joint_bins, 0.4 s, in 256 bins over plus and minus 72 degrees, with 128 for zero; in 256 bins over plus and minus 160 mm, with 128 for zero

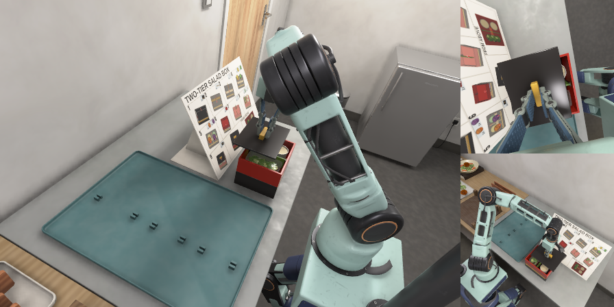R joints -31 40 -96 113 42 76 11, 339 -248 168, 1 0 -100, -100 0 -1, 15. Torso joints 302. Base. Camera 197 483 663, 24 -73 -64, -90 -41 12

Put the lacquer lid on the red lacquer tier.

124 128 125 131 126 127 128 13 128 128 128 128
